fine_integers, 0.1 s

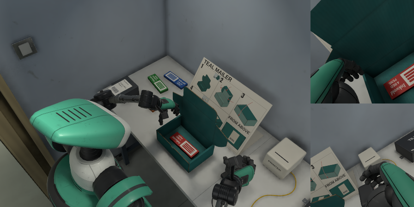R 477 -302 1099, 44 74 -50, 80 -58 -15, 60, tips 15 9 125, 21 84 126, 4 84 125, -12 85 122, -28 87 110. L 462 71 1001, 1 0 -100, -100 0 -1, 74, tips 15 -2 124, 21 -92 125, 4 -92 126, -12 -92 122, -28 -94 108. Base. Camera -56 -562 2030, 38 54 -75, 79 -62 -5
47684,-30236,109863,-21106,-9657,-10950,6013,1510,918,12450,2105,8428,12569,402,8433,12539,-1244,8476,12169,-2799,8673,10952,46155,7103,100095,-22168,22184,-193,7450,1518,-209,12449,2150,-9151,12530,406,-9166,12580,-1240,-9153,12210,-2796,-9354,10760,0,0,0

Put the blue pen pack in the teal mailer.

47665,-30213,109879,-21119,-9658,-10949,6025,1462,881,12432,2102,8445,12569,400,8417,12536,-1247,8461,12167,-2798,8674,10951,45920,13935,100861,-22389,22018,-67,7498,1525,-177,12444,2146,-9164,12529,412,-9216,12576,-1238,-9167,12210,-2780,-9294,10821,-3,1,-1
